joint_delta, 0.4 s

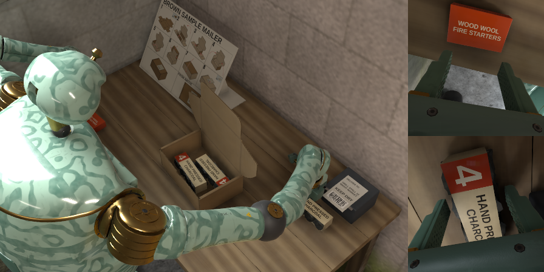R joints 69 24 -72 46 94 -91 -40, 597 -268 25, 0 0 -100, 100 -3 0, 68. L joints 64 96 -86 116 101 -75 44, 304 482 100, -1 0 -100, 1 -100 0, 57. Torso joints 344. Base. Camera -156 -729 1283, 42 52 -74, 75 -66 -4

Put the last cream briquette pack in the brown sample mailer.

R500498500497499501499460 B500500500
